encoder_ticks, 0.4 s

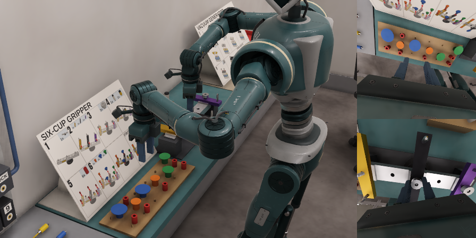R joints 81 15 -100 101 -100 80 -115, 384 0 102, 0 -1 -100, 38 -93 1, 29. L joints -28 81 26 121 -98 92 -152, 324 420 171, 0 0 -100, 2 -100 0, 40. Torso joints 492. Base. Camera -351 1486 1027, 40 -76 -50, -88 -47 0
2974,2220,909,3194,905,2959,740,29,1726,2971,2339,3420,933,3090,316,40,492,0,0,2048

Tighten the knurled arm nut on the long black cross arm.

2972,2221,912,3195,902,2961,782,0,1726,2971,2339,3420,933,3090,316,40,492,0,0,2048
